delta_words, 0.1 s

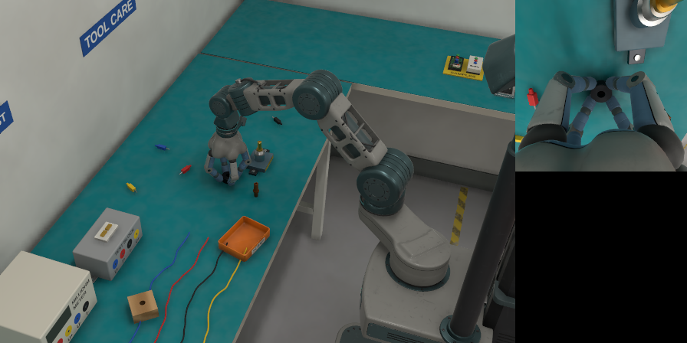R -83 1256 1436, 0 100 0, 33 0 -94, 31, tips 0 -24 157, 25 0 157, 0 25 157, -25 0 157. Camera 1275, 0 65 76, 100 0 0

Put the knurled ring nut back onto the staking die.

R up 19 tipaway 0 close 15t500522489i467500480m500469482r533500481
